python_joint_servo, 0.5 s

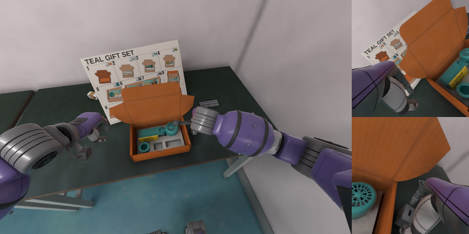R joints 54 41 -58 115 9 -88 80, 465 -166 40, 0 0 -100, 93 -37 0, 31, tips 15 15 124, 15 78 125, 7 44 74, -10 40 66. L joints 37 56 -30 135 27 -68 41, 437 180 143, 14 -4 -99, -96 26 -14, 6, tips 15 -32 124, 16 -63 125, 6 -43 74, -10 -40 66. Torso joints 434. Base. Head -11 53. Camera 157 -15 558, 58 -12 -80, -20 -98 0
right.servo_j([0.947, 0.715, -1.009, 2.014, 0.159, -1.539, 1.399])
right.gripper.move(0.031)
right.move_thumb(0.015, 0.015, 0.124)
right.move_index(0.015, 0.078, 0.125)
right.move_middle(0.007, 0.044, 0.074)
right.move_ring(-0.010, 0.040, 0.066)
left.servo_j([0.649, 0.978, -0.516, 2.362, 0.478, -1.183, 0.713])
left.gripper.move(0.006)
left.move_thumb(0.015, -0.032, 0.124)
left.move_index(0.016, -0.063, 0.125)
left.move_middle(0.006, -0.043, 0.074)
left.move_ring(-0.010, -0.040, 0.066)
torso.move(0.434)
base.move(0.000, 0.000, 0.000)
head.move(-0.200, 0.932)

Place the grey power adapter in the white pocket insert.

right.gripper.move(0.004)
right.move_thumb(0.016, 0.029, 0.122)
right.move_index(0.016, 0.065, 0.123)
right.move_middle(0.007, 0.044, 0.071)
right.move_ring(-0.010, 0.040, 0.063)
left.move_index(0.015, -0.062, 0.125)
left.move_ring(-0.010, -0.040, 0.065)
head.move(-0.200, 0.930)
